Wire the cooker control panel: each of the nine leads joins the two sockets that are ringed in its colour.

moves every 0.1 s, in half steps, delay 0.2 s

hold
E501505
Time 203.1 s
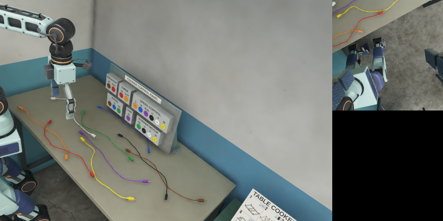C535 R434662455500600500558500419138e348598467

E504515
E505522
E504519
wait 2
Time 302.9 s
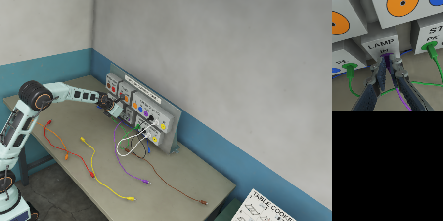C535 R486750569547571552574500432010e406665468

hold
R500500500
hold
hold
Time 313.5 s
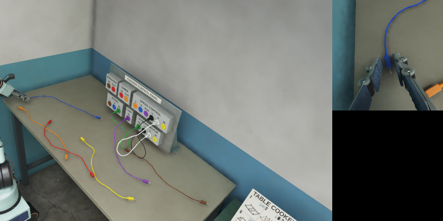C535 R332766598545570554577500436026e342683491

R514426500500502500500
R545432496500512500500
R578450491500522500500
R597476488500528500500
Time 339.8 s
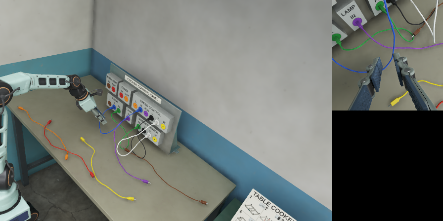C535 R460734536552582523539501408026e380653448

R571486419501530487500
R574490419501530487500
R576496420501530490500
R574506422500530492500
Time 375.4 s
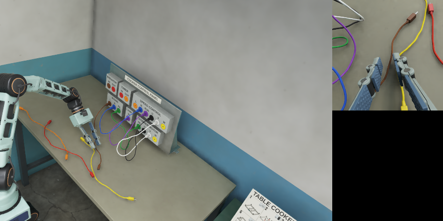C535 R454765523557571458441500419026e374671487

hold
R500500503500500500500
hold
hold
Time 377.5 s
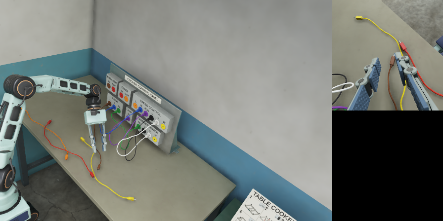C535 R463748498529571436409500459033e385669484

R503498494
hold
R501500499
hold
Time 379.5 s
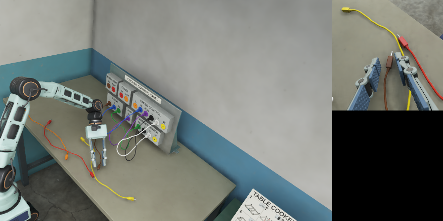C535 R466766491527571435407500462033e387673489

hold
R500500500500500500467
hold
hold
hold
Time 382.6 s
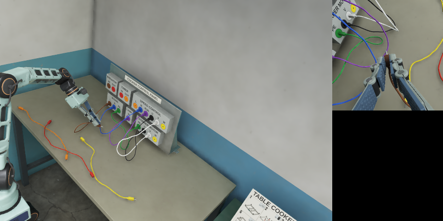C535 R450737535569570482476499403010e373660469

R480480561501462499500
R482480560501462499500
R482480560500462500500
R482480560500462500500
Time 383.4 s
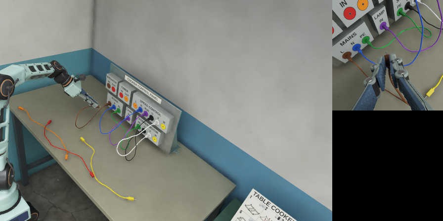C535 R442728561568570522531500405010e374658463

R492482561499464504500
R495484564497464506500
R499486571499464504500
R508486573501468501500
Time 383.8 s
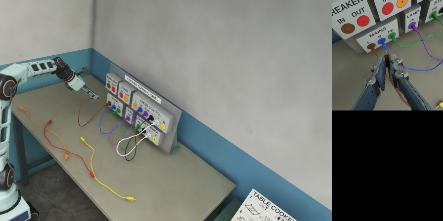C535 R439724575558572539556499417010e377658464

R515492569503480497500
R520496560506490494500
R520500543506496494500
R518500525
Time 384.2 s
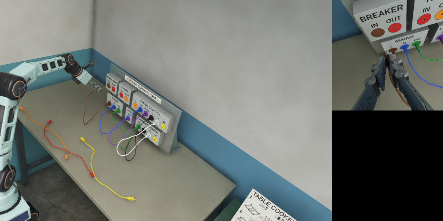C535 R440721590547573550573500431010e382661472

R512500514
R507502510
R504500504
R503500503
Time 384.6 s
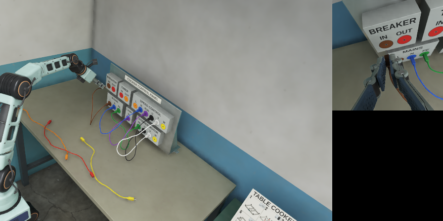C535 R444721597548571552574499433010e383664477

R501500501
hold
hold
R506500500
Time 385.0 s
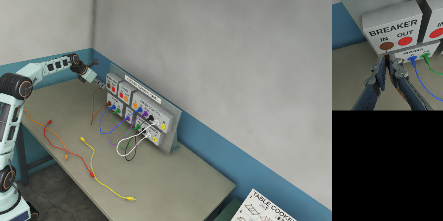C535 R444721598548571552574499433010e384665478

R511500503
R514500505501500501500
R512500508
R510498510
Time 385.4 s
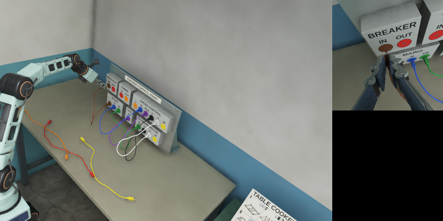C535 R446721598548571552574500433010e384665479

R509498511
hold
hold
hold
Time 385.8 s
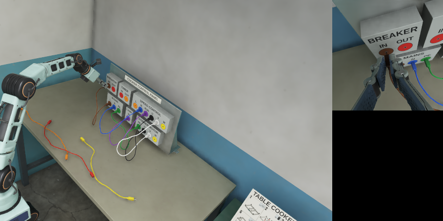C535 R447721600547571552574500433010e386667481

hold
R510500510503500497500
R515500517
R519500521503500497500
R523502525504500496500
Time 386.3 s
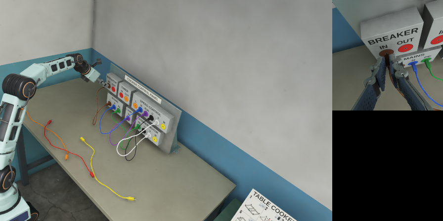C535 R448721600548571552574500433010e386667481

hold
R517502517
hold
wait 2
R510500510504500498500
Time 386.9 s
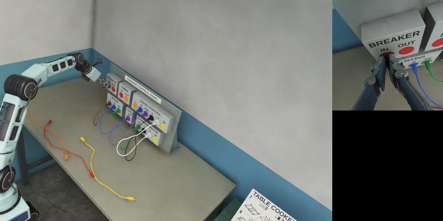C535 R449721602548571552574500432010e387669483

R503500503501500499516
R501500501
hold
hold
hold
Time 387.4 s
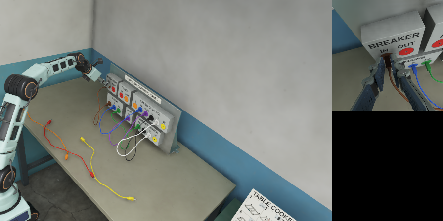C535 R449721602548571552574499432020e387668483

hold
hold
R493490493
R484480482
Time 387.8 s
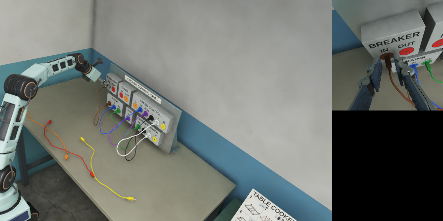C535 R449721602548570552574500432026e387668483

R466470463499500501500
R452468446497502503500
R437482432497506503500
R434502421497508503500
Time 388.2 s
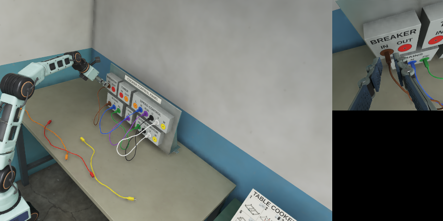C535 R445717598548571552574500433026e385665478

R457516409497512503500
R485522397497516503500
R511526395496516504500
R533526399494516506500
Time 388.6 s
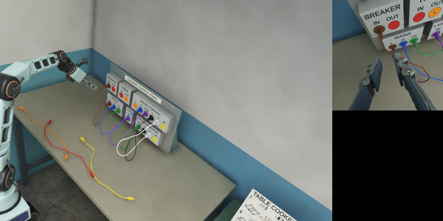C535 R433716581550572549570500428026e378657462

R548526400492516509500
R554522405492516509500
R557522405493516510500
R556522407493516510500
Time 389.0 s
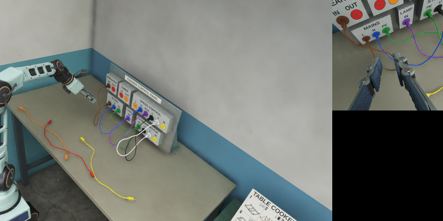C535 R439722558552575541561500421026e379653447

R556522407492516509500
R557522405492516509500
R557522405495516509500
R557522405496516510500
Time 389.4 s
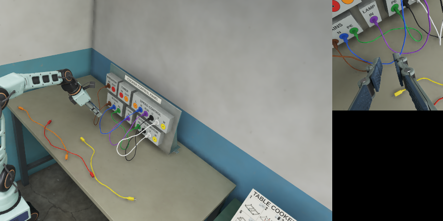C535 R451727538551580531552500414026e380652438

R554522408495516511500
R556522407493516510500
R557522405495516509500
R557520408496516510500
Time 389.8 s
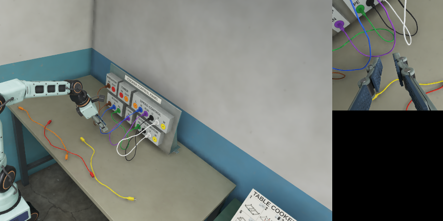C535 R464732517547585522541501409026e381652432

R556520409496516507500
R557522405497516503500
R553522404500516494500
R550522404502516486500
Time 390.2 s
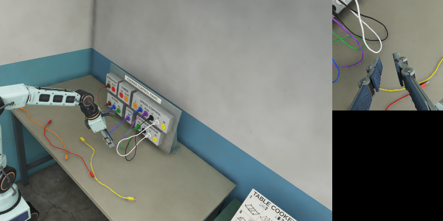C535 R476736497543589514530501405026e382652431

R550522401504516476500
R551522400504516473500
R550522404504516473500e492500479
R547520410502514474500
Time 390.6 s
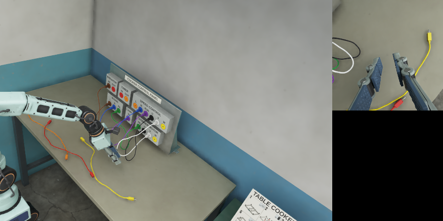C535 R488741476553584510519500402026e380652426

R539518424502510480500
R534516438500508486500
R526510455
R518506470500502497500
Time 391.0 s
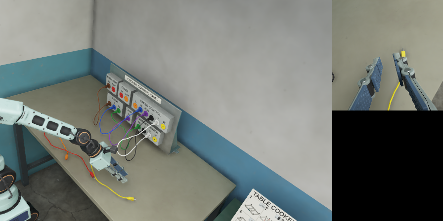C535 R498746456568573507509501400026e379652424

R512502481500502497500
R508502488
R504502493
hold
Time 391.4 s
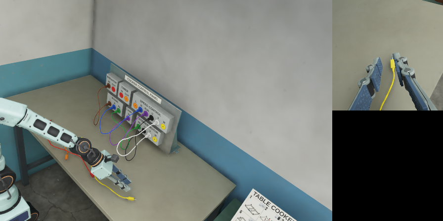C535 R502748449571571505507500400026e381652427

R501500499
hold
hold
hold
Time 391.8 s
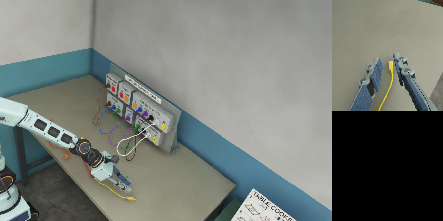C535 R503748448571570505506500400026e381652427

R504510501500502500500
R507522501500506500500
R510538504500510500500
R511548505500514500500
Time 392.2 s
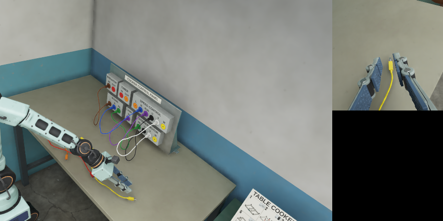C535 R504749448571571504505500400026e382652429

R513552507500514500500
R511548505500514500500
R506540503500510500500
R501528501
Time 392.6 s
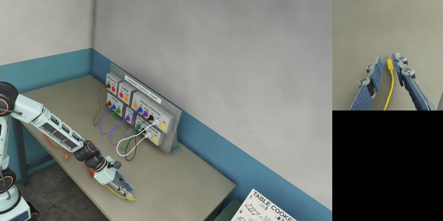C535 R506760449571571497496500400026e390653440

R500520500
R500512500
R500508500
hold
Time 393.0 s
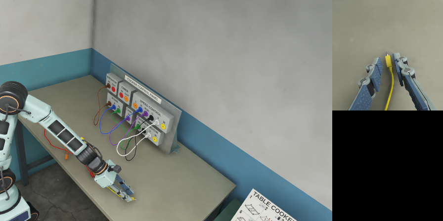C535 R507766449570571494493500400026e395654445

hold
R500500500
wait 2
R500500500500500500474
hold
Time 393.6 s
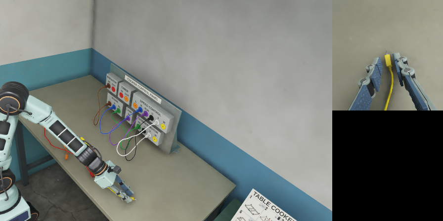C535 R507766449571571494492500400026e396655445

hold
hold
hold
hold
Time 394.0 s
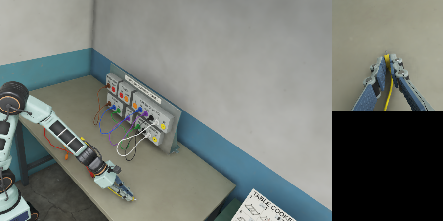C535 R507766449571571494492500400011e396655445

R500498500
R500486500e487498507
R500474500e479498508
R500474503501498501500
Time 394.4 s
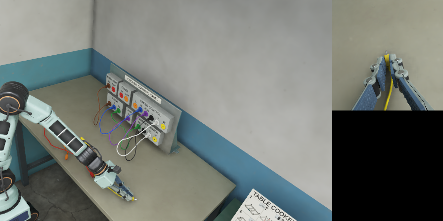C535 R507766449570571494492500400010e396655445

R499478504500496503500
R499478507499496504500
R497478509500496506500
R497480506502496504500
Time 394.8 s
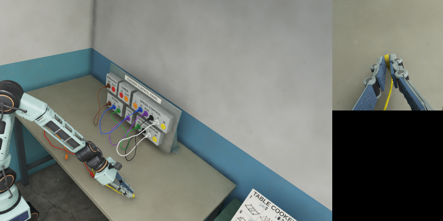C535 R506761450570571496494500400010e392654445

R497480506502494504500
R496478513500492506500
R493478521499486510500
R489478529499480513500
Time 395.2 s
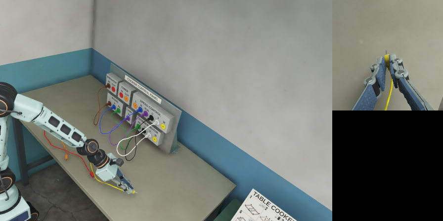C535 R506756452567574499498500400010e390653438

R488480536499476516500
R486482547499472518500
R482484557498470520500
R480486561496468521500
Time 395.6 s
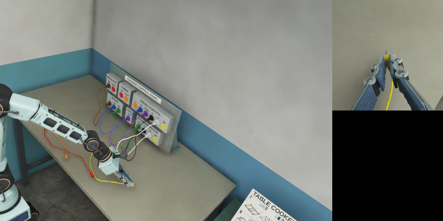C535 R504751458559580507513500401010e388652436

R480490561495466520500
R483494561493468519500
R486494564492468517500
R492494567493466513500
